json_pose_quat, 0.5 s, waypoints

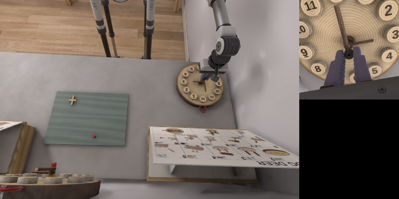R 579 395 873, 0 -1 -100, -6 -100 1, 15. Base. Camera 970 70 1558, -38 7 -92, 5 100 5
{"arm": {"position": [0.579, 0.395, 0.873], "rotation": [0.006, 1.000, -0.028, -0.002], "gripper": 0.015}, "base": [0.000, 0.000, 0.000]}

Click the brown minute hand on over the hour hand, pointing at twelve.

{"arm": {"position": [0.579, 0.396, 0.867], "rotation": [0.004, 1.000, -0.028, -0.002], "gripper": 0.007}}
